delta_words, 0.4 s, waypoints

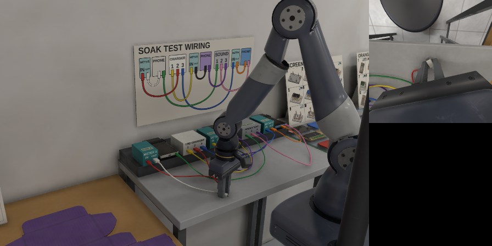R 127 579 932, 0 100 0, -61 0 -79, 17. Base. Camera 591, 0 35 94, 100 -1 0

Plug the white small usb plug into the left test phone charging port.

R left 1 up 2 away 1 cw 1 close 17 B500500500
